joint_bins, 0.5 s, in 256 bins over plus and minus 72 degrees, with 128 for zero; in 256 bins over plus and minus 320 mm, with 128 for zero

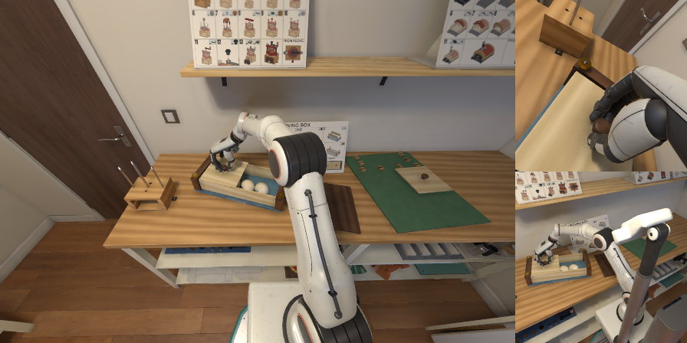R joints -18 38 75 22 62 -92, 683 330 1003, -2 -1 -100, 28 96 -2, 19, tips 21 47 176, 34 85 178, 8 91 178, -15 61 80, -31 60 72. Torso joints 544. Base. Head 0 44. Camera 25 158 1615, 72 0 -70, 0 -100 0

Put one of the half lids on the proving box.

127 129 126 128 128 129 9 128 128 128 128 128 128 128 128 128 128 128 128 128 128 128 128 128 128 128 128 128
